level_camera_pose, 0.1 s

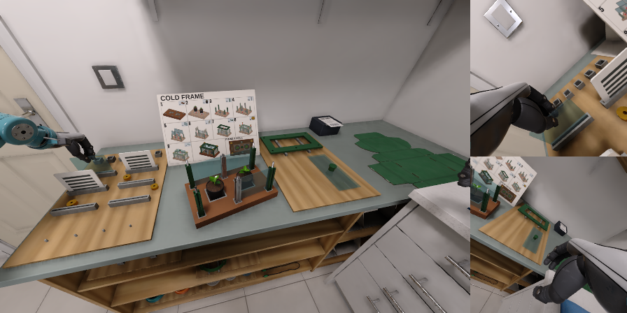R 457 222 182, 0 100 0, 4 0 100, 46, tips 15 16 124, 24 77 125, 6 77 125. L -537 352 452, -2 100 9, 20 10 -97, 0, tips 15 -41 124, 25 -53 126, 6 -54 125. Base. Head 6 37. Camera 1273, 0 61 80, 100 0 0
R614555295500600500504500600046t500500500i500500500m500500500 L366588363498600509520510403000t500500500i500500500m500500500 B500500500 E500500

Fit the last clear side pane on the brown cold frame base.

Ri500499500 L366588363498600510520510402000t502484494i498509497m499506497 E501500
